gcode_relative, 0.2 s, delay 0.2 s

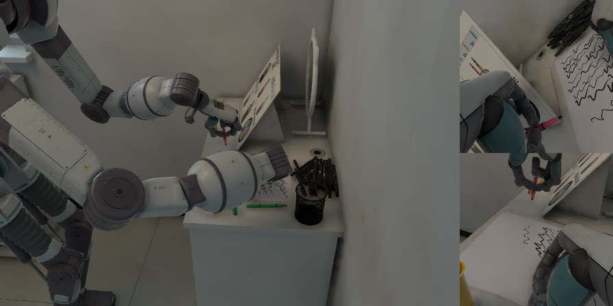R 685 -45 -1, -34 6 -94, 15 99 0, 0, tips 24 49 133, 28 63 134, 9 56 79. L 639 175 78, 2 29 -96, -99 -10 -6, 0, tips 24 -44 133, 28 -69 135, 8 -55 80. Base. Camera 612 -1067 864, 3 82 -57, 100 -5 -2

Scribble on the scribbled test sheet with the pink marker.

T2 G91 G1 X-5.7 Y12.0 Z-17.5 A-6.1 B-0.1 C5.3 S0.0
